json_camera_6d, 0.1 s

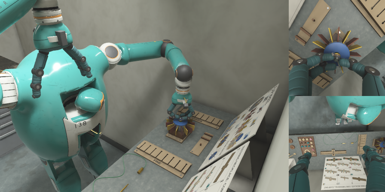R -212 -39 542, 3 87 49, 61 -40 68, 126, tips 0 -75 146, 12 74 147, -12 74 147. L 170 107 979, 2 87 50, -100 2 -1, 7, tips 0 13 130, 12 -14 131, -12 -8 128. Base. Camera 660, -2 -87 -48
{"right": {"position": [-0.212, -0.039, 0.542], "rotation": [-0.793, -0.279, 0.542, 0.609, -0.401, 0.684], "gripper": 0.126, "thumb": [0.000, -0.075, 0.146], "index": [0.012, 0.074, 0.147], "middle": [-0.012, 0.074, 0.147]}, "left": {"position": [0.170, 0.107, 0.979], "rotation": [0.020, 0.498, -0.867, -1.000, 0.024, -0.008], "gripper": 0.007, "thumb": [0.000, 0.013, 0.130], "index": [0.012, -0.014, 0.131], "middle": [-0.012, -0.008, 0.128]}, "base": [0.000, 0.000, 0.000]}

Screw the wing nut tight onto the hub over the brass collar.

{"right": {"position": [-0.212, -0.039, 0.542], "rotation": [-0.793, -0.279, 0.542, 0.609, -0.401, 0.684], "gripper": 0.126, "thumb": [0.000, -0.075, 0.146], "index": [0.012, 0.074, 0.147], "middle": [-0.012, 0.074, 0.147]}, "left": {"position": [0.169, 0.103, 0.976], "rotation": [0.107, 0.494, -0.863, -0.994, 0.067, -0.085], "gripper": 0.013, "thumb": [0.000, 0.016, 0.130], "index": [0.012, -0.017, 0.131], "middle": [-0.012, -0.012, 0.129]}, "base": [0.000, 0.000, 0.000]}
